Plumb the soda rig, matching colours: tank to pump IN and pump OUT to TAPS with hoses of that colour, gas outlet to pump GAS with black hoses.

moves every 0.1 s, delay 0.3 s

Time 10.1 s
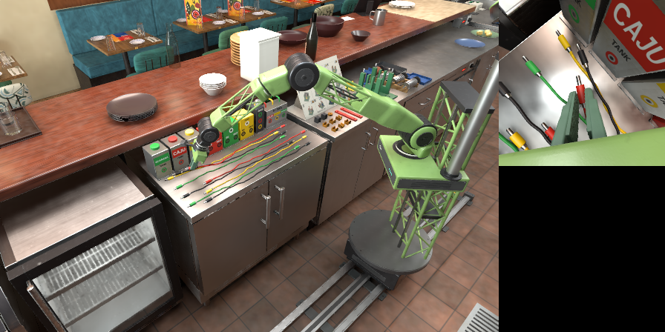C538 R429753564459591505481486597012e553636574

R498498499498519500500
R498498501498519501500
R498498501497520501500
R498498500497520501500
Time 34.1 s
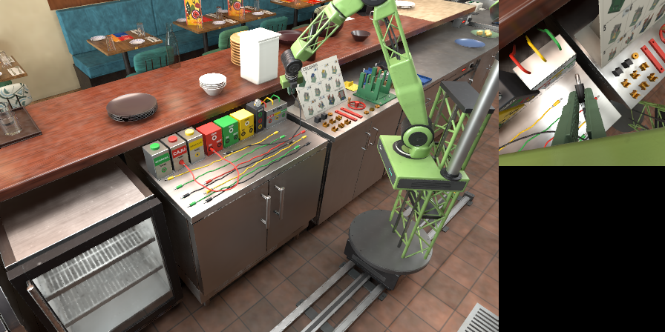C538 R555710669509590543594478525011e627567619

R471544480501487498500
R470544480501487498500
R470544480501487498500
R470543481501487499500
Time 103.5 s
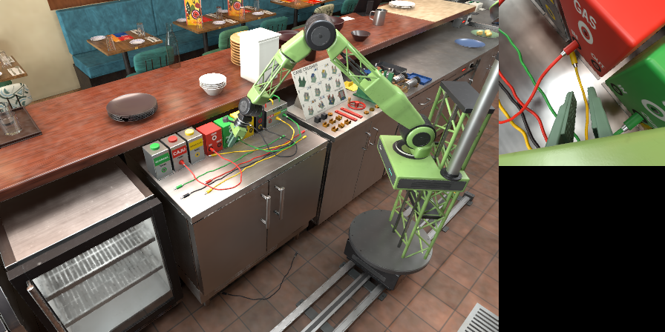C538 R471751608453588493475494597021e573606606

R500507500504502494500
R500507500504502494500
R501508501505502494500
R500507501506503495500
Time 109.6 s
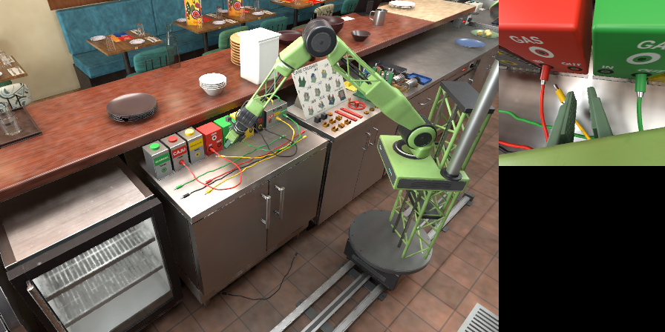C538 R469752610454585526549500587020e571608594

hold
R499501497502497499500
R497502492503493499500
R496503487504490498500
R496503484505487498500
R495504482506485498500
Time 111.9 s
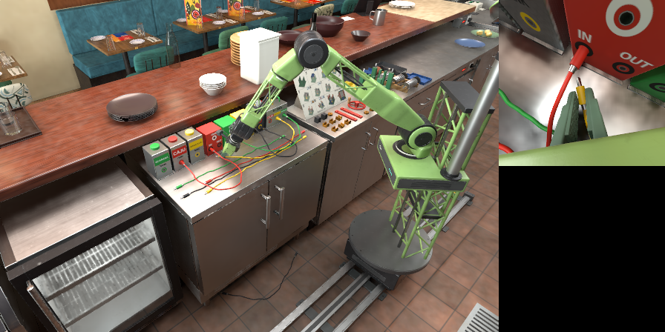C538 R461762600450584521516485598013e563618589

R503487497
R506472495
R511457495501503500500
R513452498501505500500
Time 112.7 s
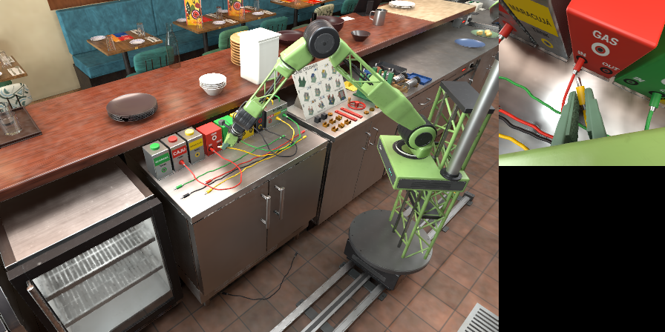C538 R465744598450583524521484597012e572607587

R520447505502509500500
R526451507502510500500
R535460511503511499500
R543472514503511499500
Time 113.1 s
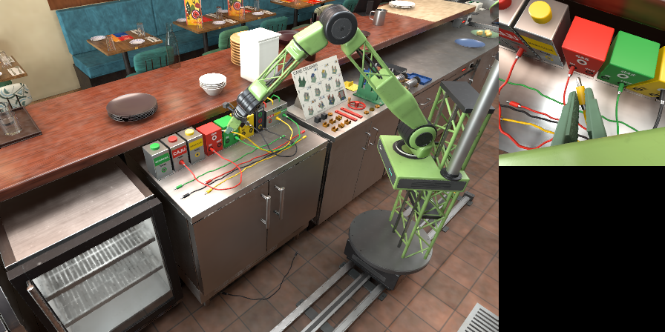C538 R472721599454583532532482593012e586593586

R548490517502511499500
R551504520502510499500
R551513522502510498500
R549514525502510498500
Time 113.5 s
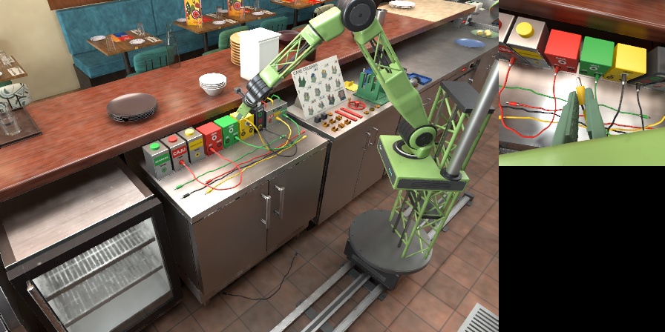C538 R488706604460582542546479586012e600581585

R536510534503511498500
R522509541503512498500
R509522540502511498500
R502538533502509499500
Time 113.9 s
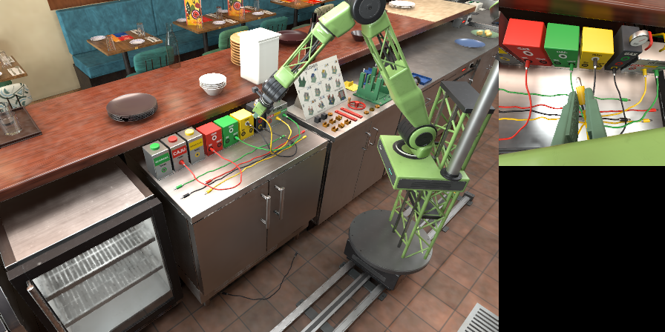C538 R509710614468581549557475578012e608575588

R498550526502507499500
R499553521501505500500
R500554518501504500500
R499553516501504500500
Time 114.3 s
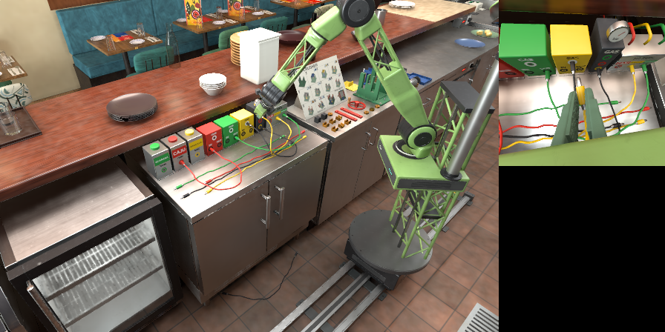C538 R512721630477580556568472568012e602579594

R495547516
R492538518500502500500
R489526517
R488516515
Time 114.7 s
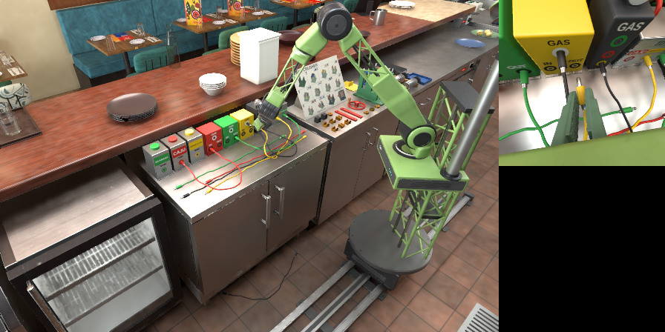C538 R512744638481579558572471563012e585593598

R493507510
hold
hold
hold
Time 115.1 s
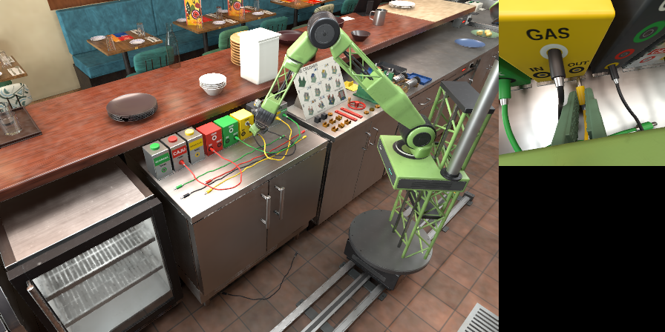C538 R508754644482579558573471562012e576603603

hold
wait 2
R497500503
R495500505500501499500
R493500507
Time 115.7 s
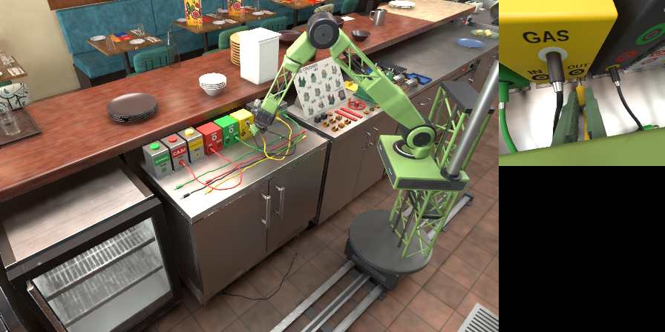C538 R507754645481579558573471562012e575603603

R492500509
R492500511500500500500
R492499512
R491500513500500501500
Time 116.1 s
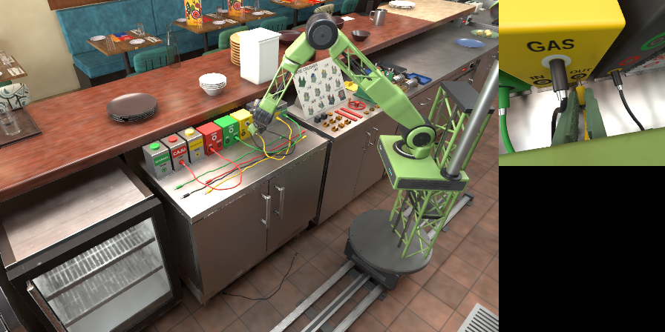C538 R505754646482579559572470562012e575604604

R490500515501500502500
R491500514
R490500515501501502500
R490500516
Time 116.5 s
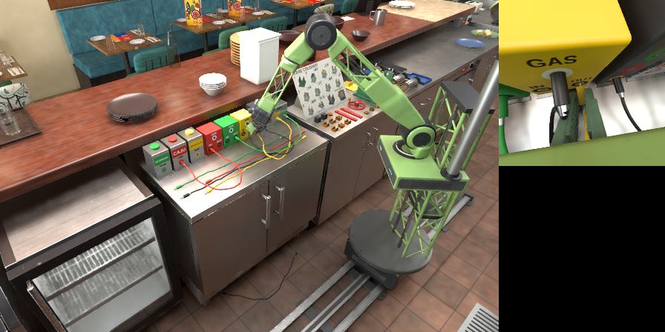C538 R504754648482578559572470562012e574605606

hold
R499501501500500500500 B500500500
hold
hold
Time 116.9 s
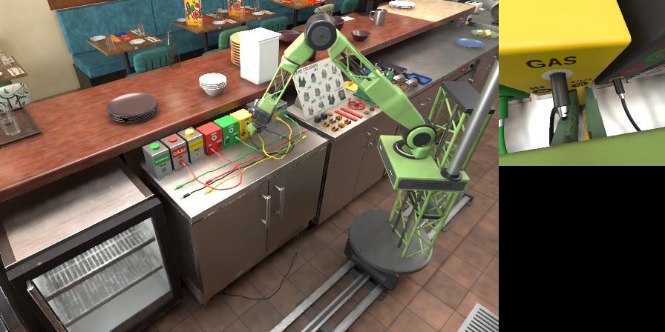C538 R504754649481578560572470562012e574606606

hold
hold
hold
R496502508500501501500
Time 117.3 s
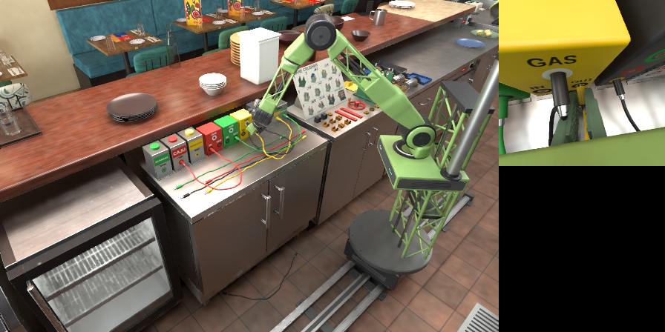C538 R504754649480577561572469563012e574605606

R493503514503500503500
R491503517505499504500
R490503517506499505500
R489504518506499505500
R489504518506499505500
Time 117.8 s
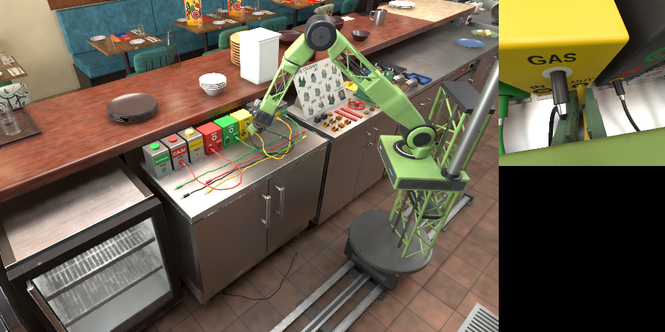C538 R503754649477575562572470563012e573606605

R491505517503500502500
R492505516499502498500
R493505515497503496500
R493505515497503497500
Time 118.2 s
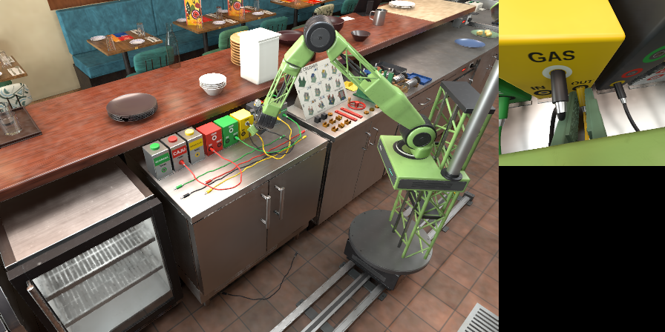C538 R503754650472570566572470563012e572607605

R493504515497503497500
R494504513497503497500
R496504509497503497500
R498503505497503497500
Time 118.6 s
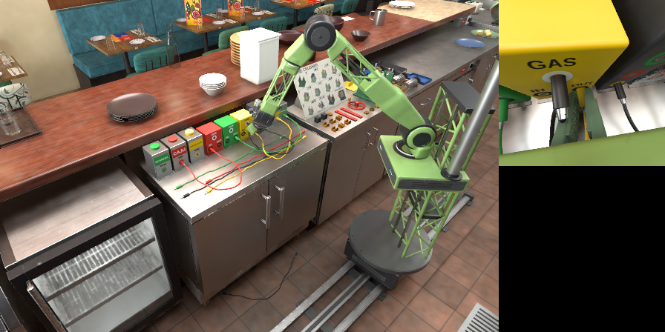C538 R503754650476574563572470563012e573606606

R499503503
R500503502496503497500
R500503502
hold
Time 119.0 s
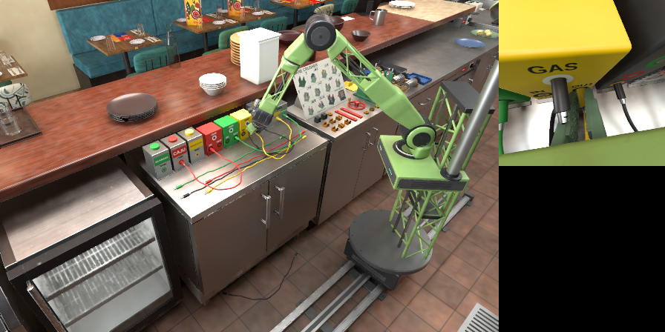C538 R502754650478576562571469563012e573606606

R500503502497502498500
hold
hold
R500503501496502497510
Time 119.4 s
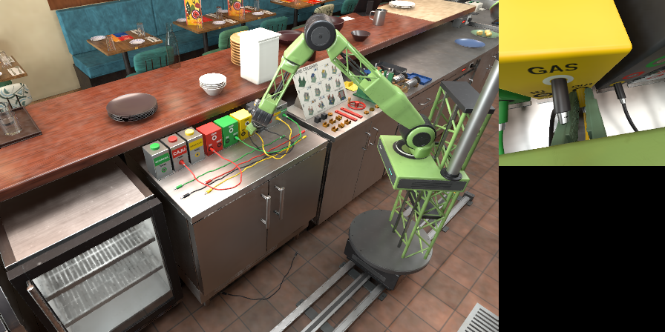C538 R502754650478576561572470563012e573606606

R500502501496502497509
R500502501
hold
hold
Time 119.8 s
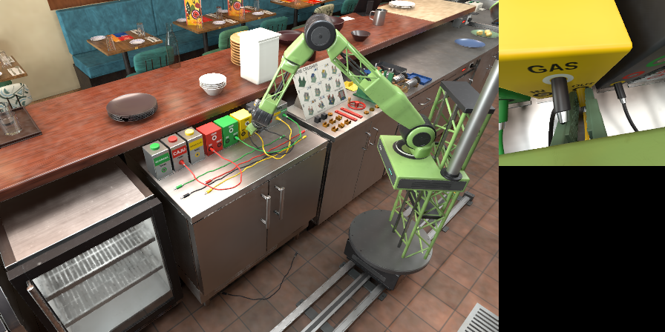C538 R503754650478576561571470563014e573606606

hold
R498501502
R502492495499504498500
R508484489499506499500
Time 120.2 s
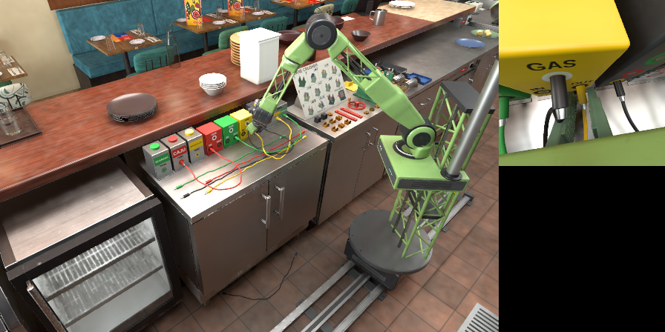C538 R503754649479578559571471564020e574605606

R518484489498512499500
R529489492496518500500
R533495495495520501500
R533499497495520501500
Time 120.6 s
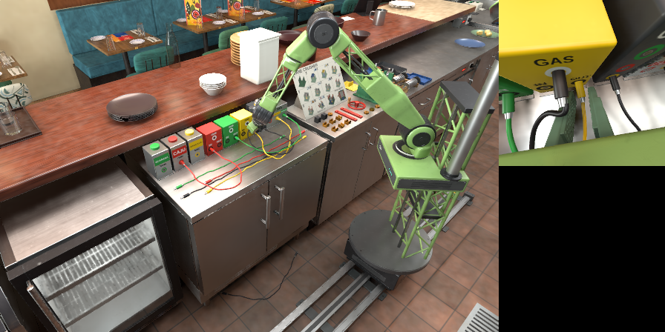C538 R506751647482578560574471560022e576603604

R533502499495520501500
R533501499496520502500
R533501499496520502500
R532502499496520503500
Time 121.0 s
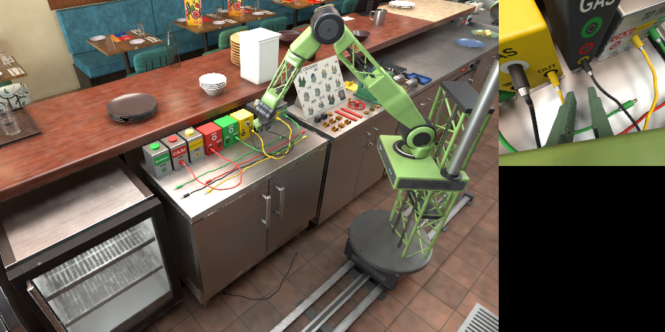C538 R519749645498582557589475539021e580599604

R532502499497520503500
R533502498497519503500
R532501498497519503500
R532501499497520503500
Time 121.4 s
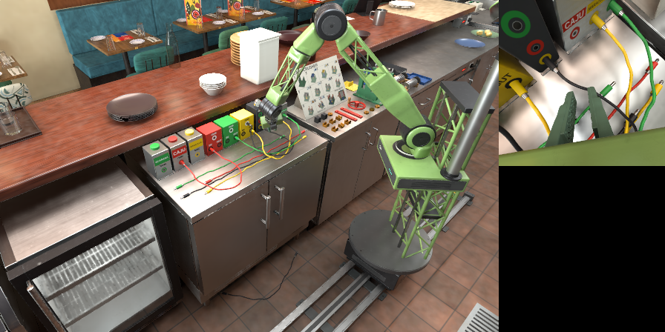C538 R533750645510585552597481512021e583596606

R531502499498520503500
R532502499498520504500
R532501498498519504500
R533501499498519504500
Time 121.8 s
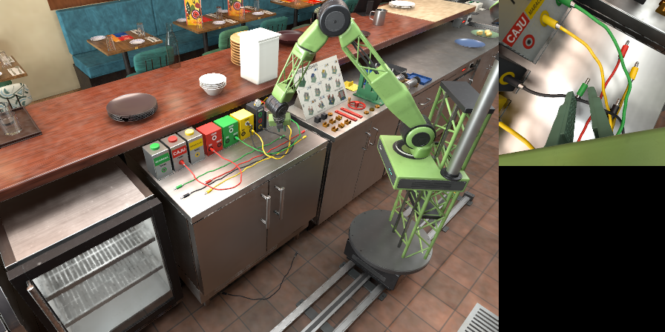C538 R547750644520588544598486484021e587592609

R532502499499520504500
R532502499500520504500
R531502498500519504500
R529501499500517504500
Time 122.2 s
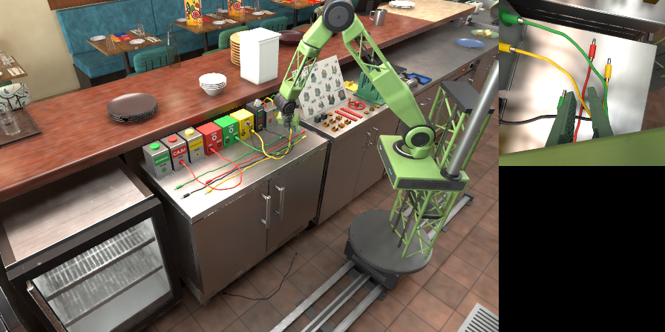C538 R560751644525590535590492457021e591589613

R523500499500514503500
R516501499500510502500
R508501500500505501500
hold
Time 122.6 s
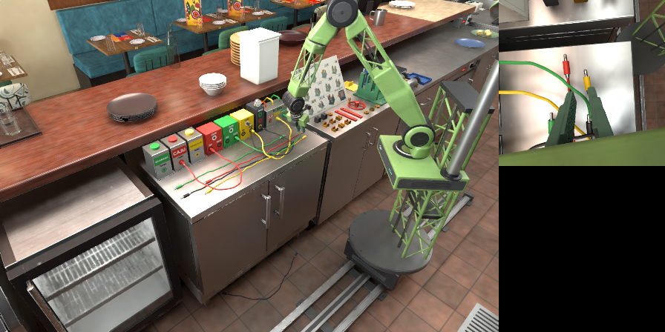C538 R573752643528592528576497435021e596586616

R500500500
hold
hold
hold
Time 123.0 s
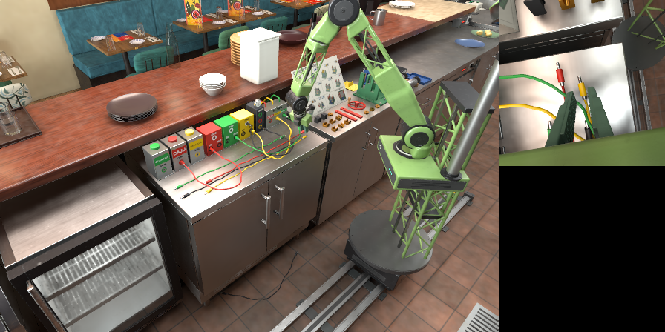C538 R576752643528592527572498430021e597585617

hold
R505510506
R509520511
R508525510
R504523503
R501517500
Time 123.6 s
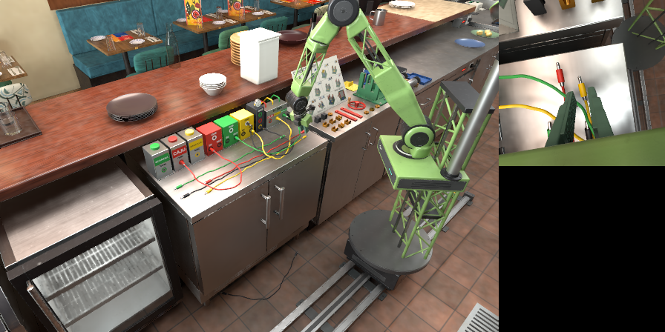C538 R577753644528592527572498430021e596586618

R499510499
R495503494
R490501490
R491500492
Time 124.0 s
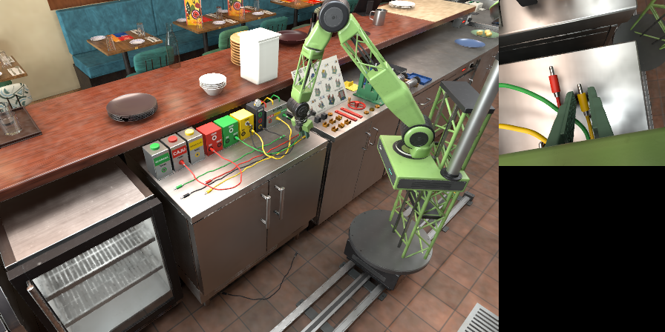C538 R579763646529592526572498430021e589592622

hold
hold
hold
R500501500500500501479
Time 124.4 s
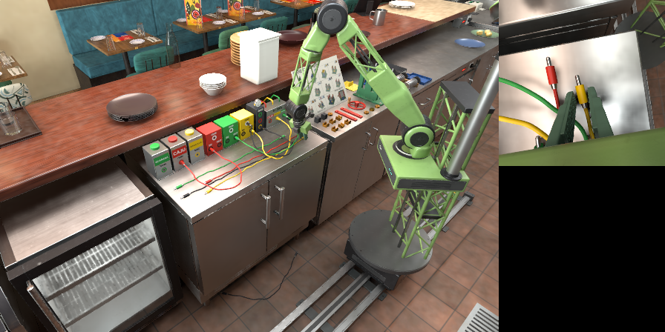C538 R576763643529592527572498430021e588594620

hold
hold
hold
hold
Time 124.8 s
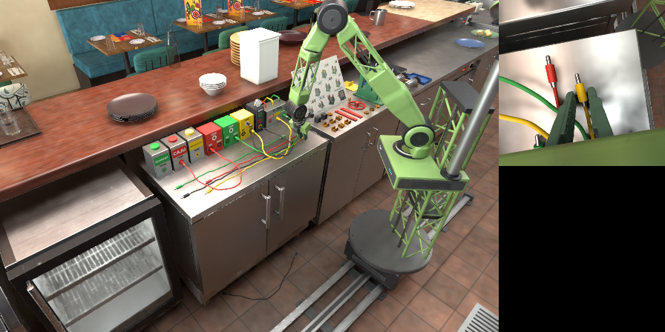C538 R576764643528592527572498430020e588593620

hold
hold
R500487500
R501472499
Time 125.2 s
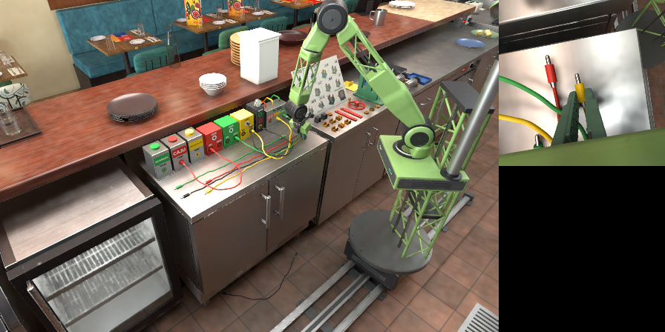C538 R576764643528592527572499430012e588594620

R507460495500497499500
R512457491499493498500
R518454486498490498500
R522452483498487498500
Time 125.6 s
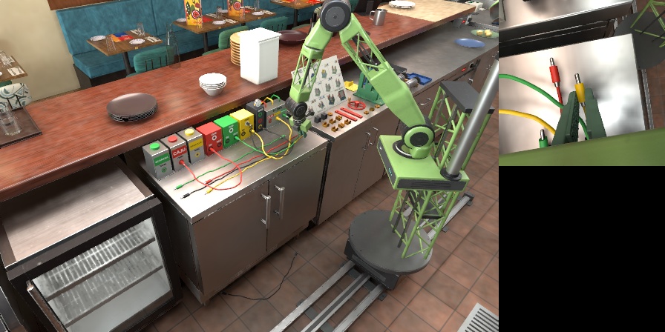C538 R576758643528592527572499430011e592589619

R523452481498486498500
R522453479498485497500
R516454477498484497500
R508455473499483497500
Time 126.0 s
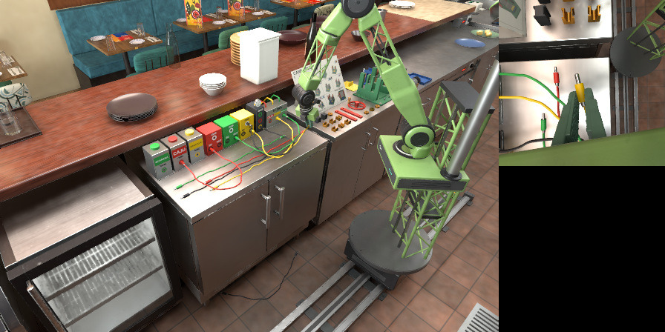C538 R583739638526592529581496441011e612574611

R497458469499482496500
R486464466498481496500
R475472465498481496500
R466477465499481496500
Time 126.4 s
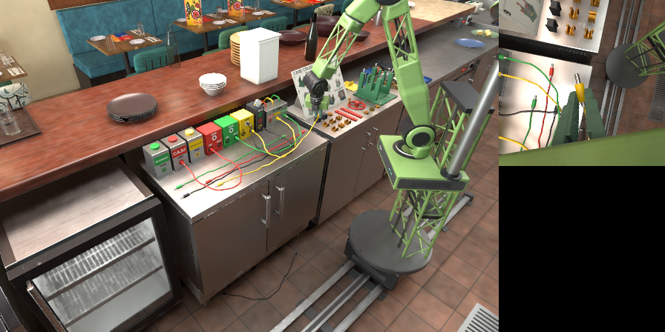C538 R590719628522592532592492462011e635561601

R458483466500482496500
R454489469500482497500
R451495475499482497500
R448500481499481497500
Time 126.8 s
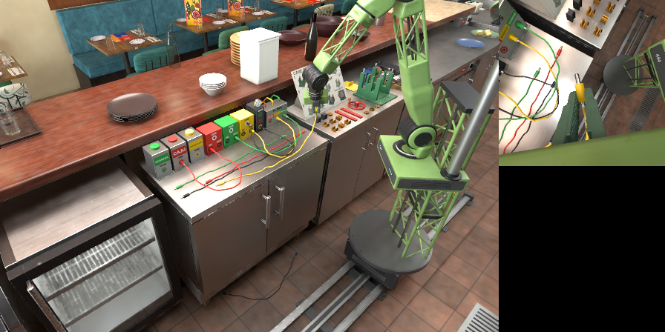C538 R581705613517591536598485490011e643558592

R446507491500481497500
R445514499501482497500
R447519508501483498500
R449522515501483498500
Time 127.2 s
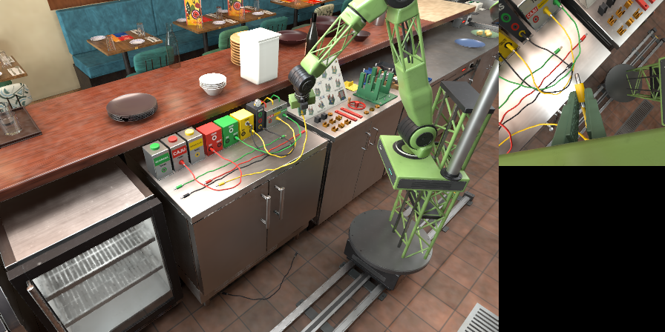C538 R560702602512591540597480516011e633562586

R451522521501484498500
R451519524501485498500
R453509528502488499500
R457503531502490500500
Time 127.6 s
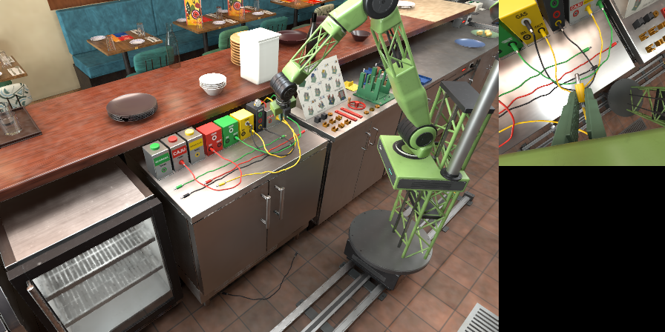C538 R538709604506590543588475540011e616571585

R464516531501493500500
R471534528500495500500
R477547523501496500500
R482550519501497500500
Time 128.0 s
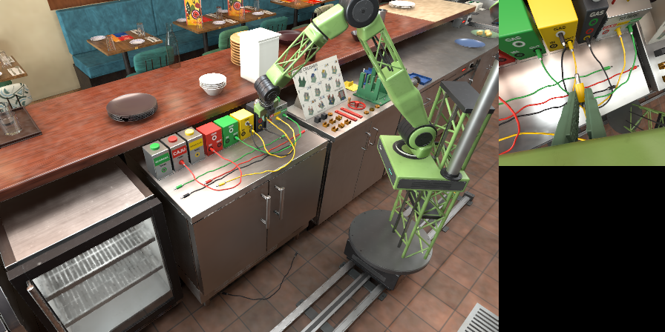C538 R518714615500589546579472555011e602579590

R486554515500497500500
R487554514
R487547514500499501500
R486538516500499501500
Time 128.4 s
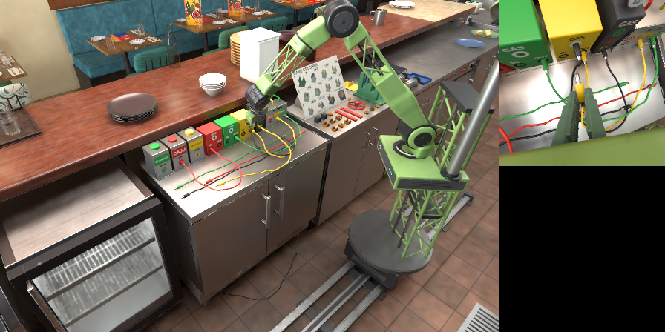C538 R507731624498589546575470560011e587591595

R486526517500499500500
R487515515
R492507508
R497504503
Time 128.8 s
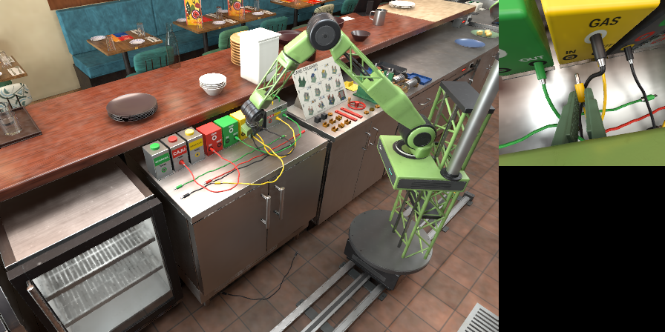C538 R501752631497589546573471562011e574604599

hold
hold
hold
hold
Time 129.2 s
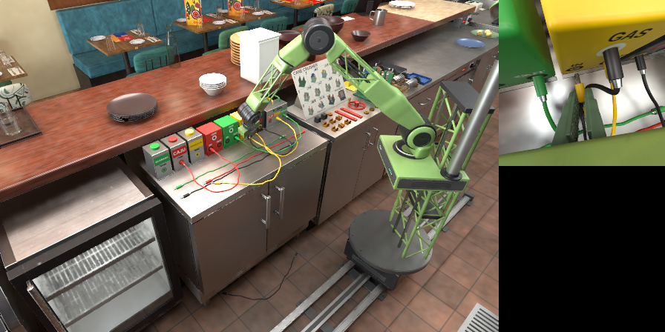C538 R498755635497588546573470562011e571608601

hold
R498500502
R496500504500499501500
R494501507
R493501508
R492502510
R493502511
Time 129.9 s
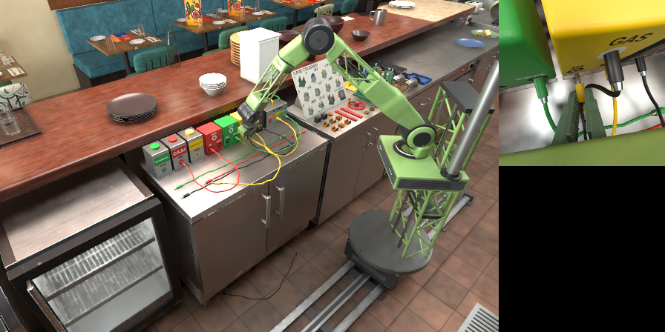C538 R497755635496588547573470562011e571608602

R492503512501499502500
R492503512
R492503513
R492503514502500502500
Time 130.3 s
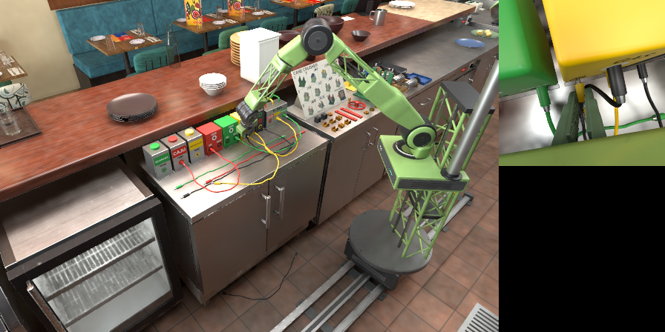C538 R495755638496588547573470562011e570609603

R493503512
hold
R496502507500500501500
R498502503500500500500
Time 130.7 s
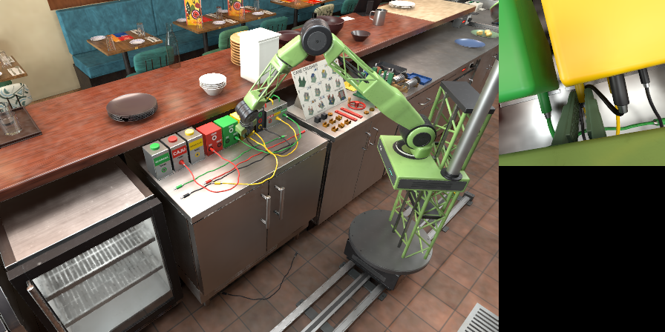C538 R494755639495588547573471562011e569610604

R500501501
R501501501500500499500
R501501501
hold
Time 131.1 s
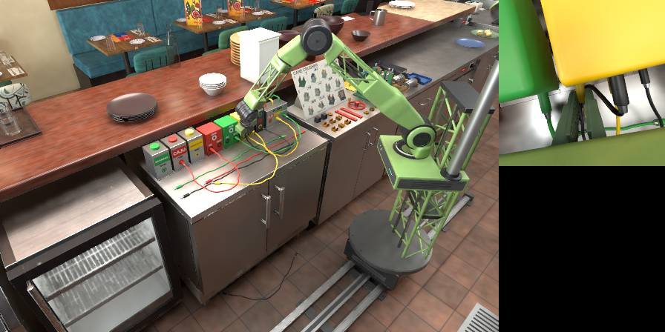C538 R494755639495588547573471562011e570610604

hold
R501501501499501500510
R501501501499501500509
hold
hold
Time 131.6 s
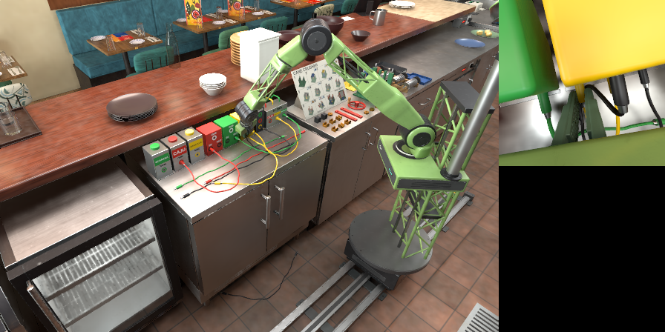C538 R494755639496588547572470562011e570610604

hold
hold
R499495497500499500500
R499485490
R496481479499496501500
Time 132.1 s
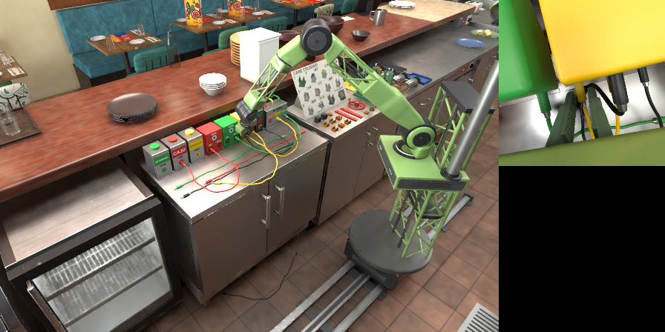C538 R494755639496588547573471562021e570610604

R491484465498492502500
R485492456497489503500
R481498451496487504500
R481501451496486503500
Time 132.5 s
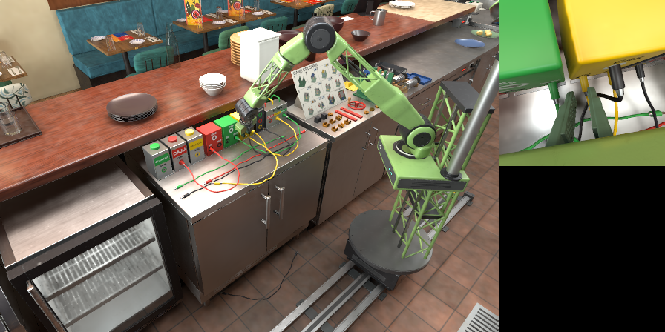C538 R493750633494589546571472565021e572607601

R480503450496486503500
R480503449496486503500
R481502449495486503500
R481502449495486503500
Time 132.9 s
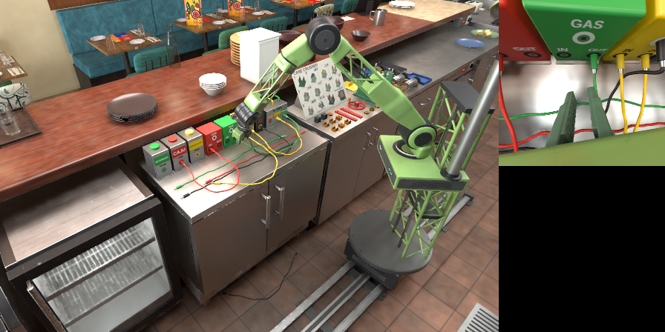C538 R485749612482590539558478578021e573605591

R480502451495486503500
R480502450495486502500
R481502450495486502500
R481503449495486502500
